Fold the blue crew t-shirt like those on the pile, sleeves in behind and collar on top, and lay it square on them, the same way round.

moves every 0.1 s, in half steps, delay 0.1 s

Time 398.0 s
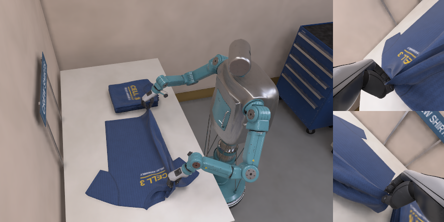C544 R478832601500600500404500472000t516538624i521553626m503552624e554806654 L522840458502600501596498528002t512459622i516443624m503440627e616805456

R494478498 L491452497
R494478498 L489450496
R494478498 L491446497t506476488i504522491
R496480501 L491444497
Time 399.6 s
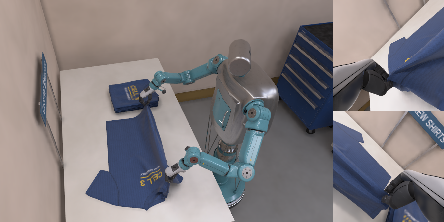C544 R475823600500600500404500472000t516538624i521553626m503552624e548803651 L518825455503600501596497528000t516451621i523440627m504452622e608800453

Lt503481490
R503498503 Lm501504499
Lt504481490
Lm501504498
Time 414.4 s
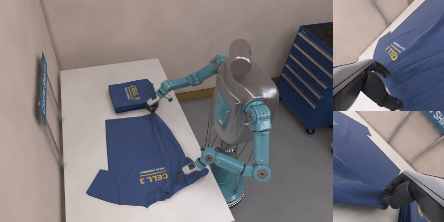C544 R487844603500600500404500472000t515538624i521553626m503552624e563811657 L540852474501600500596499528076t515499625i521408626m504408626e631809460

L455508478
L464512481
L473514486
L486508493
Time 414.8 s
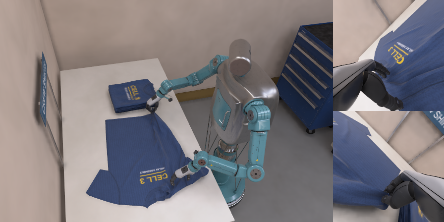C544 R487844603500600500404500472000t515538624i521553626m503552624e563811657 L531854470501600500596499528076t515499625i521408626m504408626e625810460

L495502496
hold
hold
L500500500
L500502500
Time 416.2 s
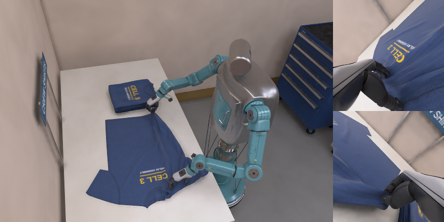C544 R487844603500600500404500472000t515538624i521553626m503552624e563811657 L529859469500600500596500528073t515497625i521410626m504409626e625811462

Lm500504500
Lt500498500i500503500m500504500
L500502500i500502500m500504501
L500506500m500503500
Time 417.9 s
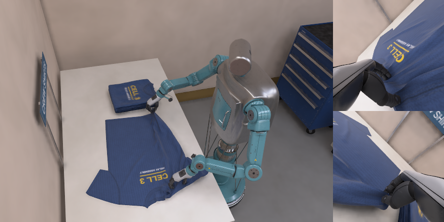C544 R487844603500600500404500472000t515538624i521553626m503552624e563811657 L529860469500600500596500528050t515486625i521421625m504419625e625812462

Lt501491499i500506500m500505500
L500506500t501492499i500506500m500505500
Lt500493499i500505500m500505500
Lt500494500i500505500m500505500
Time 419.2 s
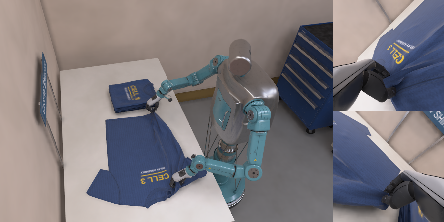C544 R487844603500600500404500472000t515538624i521553626m503552624e563811657 L529860469499600499596501528016t516467623i521437624m504434625e625812462

Lt500497499i500504499
Lt500496499m500504499
Li500504499
hold
L504508501
Lt500498500m501503500
L504510501
hold
Lt500497500m500503500
L504508501i500502500
Lt500497499m500503500
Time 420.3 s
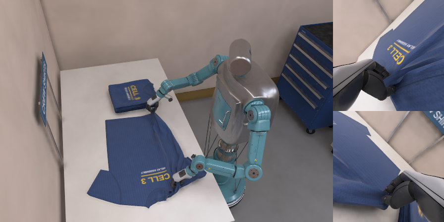C544 R487844603500600500404500472000t515538624i521553626m503552624e563811657 L529860469499600499596501528009t516463623i521441624m504437625e625812462

Lt500497499i500503500m500504499
Lt500496499
L504510501
Li499503499
L500500500500500500500m500504499
L502500501501500498500
L503502499501500496500
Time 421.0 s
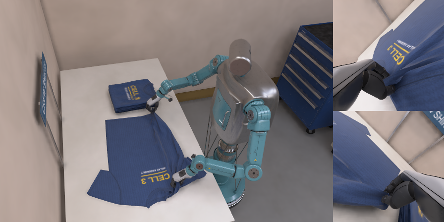C544 R487844603500600500404500472000t515538624i521553626m503552624e563811657 L529860469499600499596501528006t516462623i520443624m504439624e625812462

L503498499t500496499i500503499
L501490498503500499500
L499484497503500499500
L498482495
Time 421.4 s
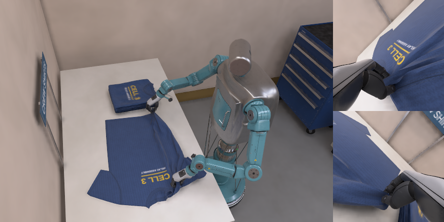C544 R487844603500600500404500472000t515538624i521553626m503552624e563811657 L529858468501600501596499528006t516462623i521443624m504439625e624811461

L499482497
L499482497m500504499
L497480497
L498480495
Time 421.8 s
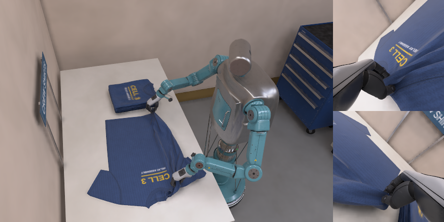C544 R487844603500600500404500472000t515538624i521553626m503552624e563811657 L529854468501600501596499528005t515462623i521443624m504440625e623810460

L498480495i500503499
L498480495
L497480497
L497482497
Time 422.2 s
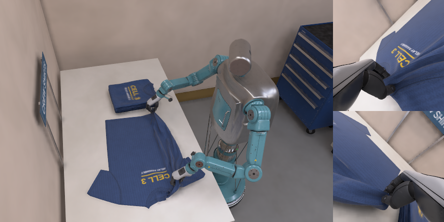C544 R487844603500600500404500472000t515538624i521553626m503552624e563811657 L528850467501600501596499528005t515462623i521443624m504440625e622809459

L497482497
L497482497
L499482497
L499484497t501496499
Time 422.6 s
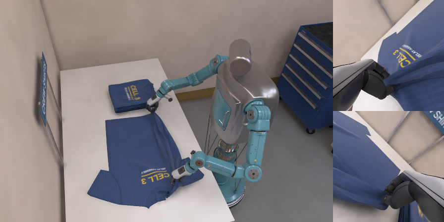C544 R487844603500600500404500472000t515538624i521553626m503552624e563811657 L527847466501600501596499528005t515462623i521443624m504440625e621808458

L499486497
L499490497
L500494500
hold
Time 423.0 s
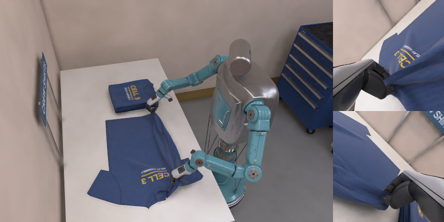C544 R487844603500600500404500472000t515538624i521553626m503552624e563811657 L527845465501600501596499528005t515462623i521443624m504440625e621807457

hold
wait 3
R498492499 L499492497
R494486498 L495484496
R491480497 L493476495
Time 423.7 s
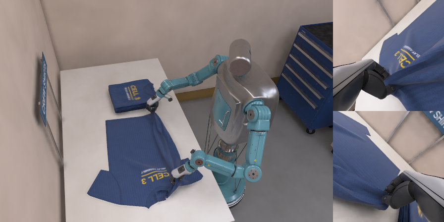C544 R486842603500600500404500472000t515538624i521553626m503552624e563810657 L527844465501600501596499528005t515462623i521443624m504440625e620807457

R489476496502500501500 L491472495
R489472494 L490470492i500503499
R487468493 L488468492497500501500
R487468493 L488464492
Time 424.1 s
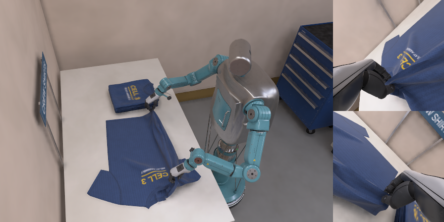C544 R484837602500600500404500472000t515538624i521553626m503552624e559809655 L524838464501600501596499528002t516460622i521444624m504441625e617805456

R487466495 L486462491i500502500
R485466495 L486464491
R485466495 L488464492t500497499m500502500
R486466493 L488464492i500503499
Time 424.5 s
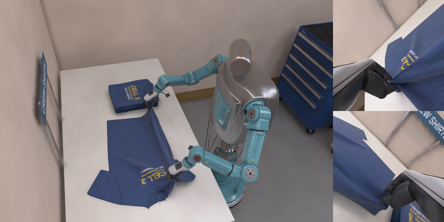C544 R481830601500600500404500472000t515538624i521553626m503552624e554807653 L522830462500600500596500528002t516460622i521444624m504443624e613803454

R487466495 L487464493i500504499
R487468495 L486464493t501497499m500501500
R485468495 L486462493499500502500m500501500
R485468495 L486468493t500498500
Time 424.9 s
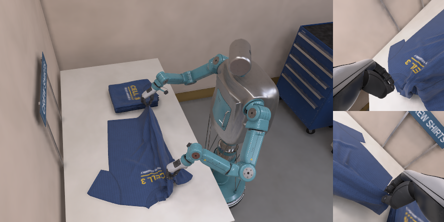C544 R478823599500600500404500472000t515538624i521553626m503552624e550804651 L519823460500600500596500528000t516458622i521447624m504444624e609800453

R500502500 L500502500t499506503i500498502m500500501
Lt499502502i500500501m500503501
Lt500500502i500502501
Lt500496500i500504500m500505500
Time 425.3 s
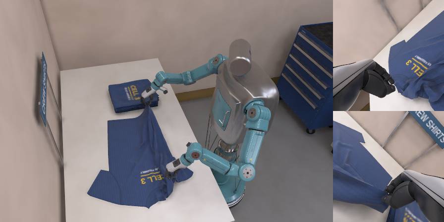C544 R478823599500600500404500472000t515538624i521553626m503552624e550804651 L519823460500600500596500528000t515461624i521446625m504447625e609800453

Lt500497500m500501500
Lt500496499i500503499m500502500
Lt501492497i499506498m500503499
Lt501490496i499507497m500504498
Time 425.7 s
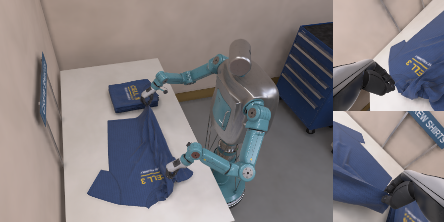C544 R478823599500600500404500472000t515538624i521553626m503552624e550804651 L519823460500600500596500528000t515458624i521448625m504449625e609800453

hold
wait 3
R504506501 L500510500
R506512500 L501522498t501497499i500501499m500497500
R508516501 L499532497t501513501i500487501m499484502
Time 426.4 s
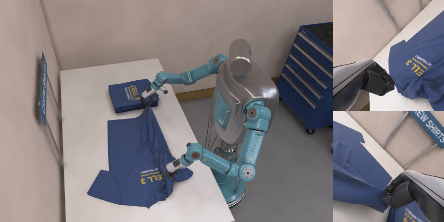C544 R478824600500600500404500472000t515538624i521553626m503552624e551805652 L519825460500600500596500528000t514457623i521448625m504450624e610801454

R510520501 L497536497t501526502i501476502m500475502
R510524501 L499542497t501529501i500476501m501476501
R513528500 L499546497t500520500i500481499m501485499
R513528500 L497550497t500510499m501490499
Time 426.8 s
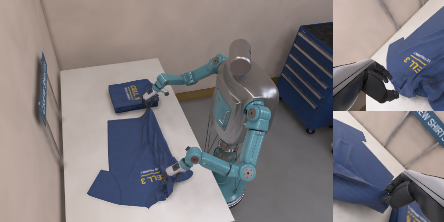C544 R480829600500600500404500472000t515538624i521553626m503552624e554807653 L518834459500600500596500528047t515485625i521423626m504423626e612803455

R515530501 L497552497
R513530500 L497550497500500500500m500497500
R514530503 L499552497
R512528502 L499550497
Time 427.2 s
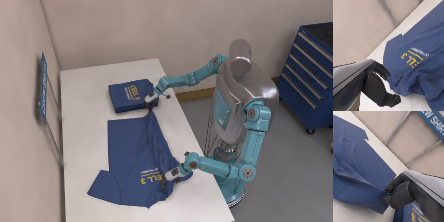C544 R483835600500600500404500472000t515538624i521553626m503552624e558809654 L518844459500600500596500528055t515488624i521418625m504418625e613806458

R512528502 L498548499
R513526500 L498544499
R511524500 L501540498
R508520501 L500534500
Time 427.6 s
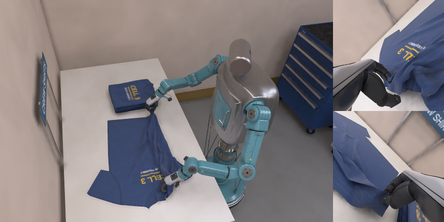C544 R486841600500600500404500472000t515538624i521553626m503552624e561811655 L518854458500600500596500528055t515489624i521418625m504418625e613808460

R506516500 L500528500
L500516500
hold
R500500500
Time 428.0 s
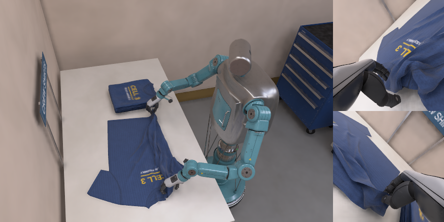C544 R487843600500600500404500472000t515538624i521553626m503552624e562811655 L518858458500600500596500528055t515489624i521418625m504418625e614809461

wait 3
L500502500
L500504500
L500506500
hold
L500504500
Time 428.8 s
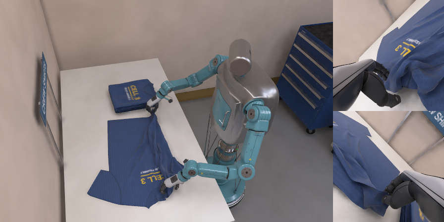C544 R487843600500600500404500472000t515538624i521553626m503552624e562811655 L518858458500600500596500528055t515489624i521418625m504418625e614809462

L500504500
L500504500
L500504500
L500504500
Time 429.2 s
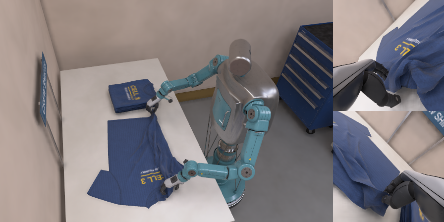C544 R487843600500600500404500472000t515538624i521553626m503552624e562811655 L518859458500600500596500528055t515489624i521418625m504418625e614809462

hold
L500502500
Lm500499500
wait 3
Lt500495500i500505500m500505500
hold
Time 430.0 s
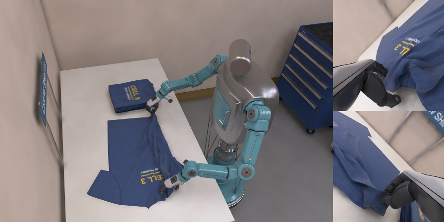C544 R487843600500600500404500472000t515538624i521553626m503552624e562811655 L518860458500600500596500528056t515489624i521418625m504418625e614810462

Lt500495500i500505500m500505500
Lt500496500i500505500m500505500
Lt500496500i500505500m500505500
Lt500496500i500505500m500505500
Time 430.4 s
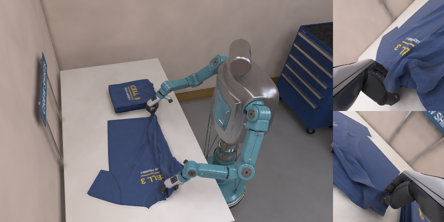C544 R487843600500600500404500472000t515538624i521553626m503552624e562811655 L518860458500600500596500528043t516483624i521425625m504424625e614810462

Lt500496500i500505500m500505500
Lt500496500i500505500m500505500
Lt500496500i500505500m500505500
L500502500t499496500i500505500m500505500
